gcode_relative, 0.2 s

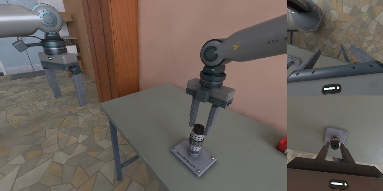R 560 29 1012, -1 0 -100, -41 -91 0, 47. L 406 488 1094, 0 0 -100, 0 100 0, 128. Camera 136 43 1329, 80 40 -45, 44 -90 0

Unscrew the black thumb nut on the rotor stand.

T1 G91 G1 X-0.2 Y0.7 Z-0.4 A-0.3 B-0.1 C-25.8 S47.4
